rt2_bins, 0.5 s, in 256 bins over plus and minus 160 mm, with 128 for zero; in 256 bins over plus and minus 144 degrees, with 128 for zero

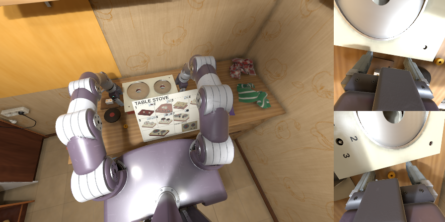R 582 -243 59, 18 15 -97, 98 -3 18, 90. L 581 181 64, 1 -20 -98, -100 0 -1, 90. Base. Camera 9 -15 831, 46 -11 -88, -23 -97 0

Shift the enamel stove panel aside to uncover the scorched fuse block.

0 131 105 138 128 128 128 11 131 105 139 128 128 128 11 128 128 128
